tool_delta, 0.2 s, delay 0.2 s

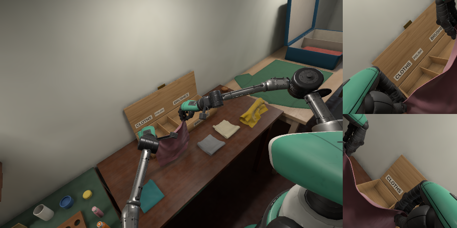R -27 624 670, -28 95 15, -85 -32 43, 0, tips 14 46 122, 22 54 125, 4 54 124, -12 49 122, -28 52 109. L -183 631 553, -7 96 29, 25 30 -92, 0, tips 12 -41 125, 18 -50 125, 4 -49 126, -12 -47 122, -27 -49 110. Base. Camera 1692, -10 65 75, 99 15 0

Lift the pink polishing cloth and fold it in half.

R500500500t504514494i498491496m500496498r500500500l500500500 L500500500t505476490i502514495m500507496r500500500l500500500 B500500500
